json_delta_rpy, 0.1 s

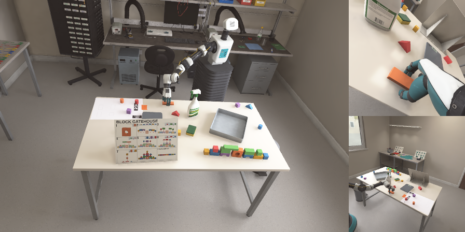R 462 -735 14, 0 -1 -100, 96 -28 1, 47, tips 15 15 124, 24 77 126, 6 77 125, -10 41 66, -22 39 59. Base. Camera 2022 -1388 1256, -70 33 -63, 35 93 10

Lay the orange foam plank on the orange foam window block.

{"arm": {"grip": 0.30, "index": {"index_x": 0.3, "index_y": -2.6, "index_z": 0.1}, "middle": {"middle_x": 0.0, "middle_y": -3.3, "middle_z": 0.0}}}
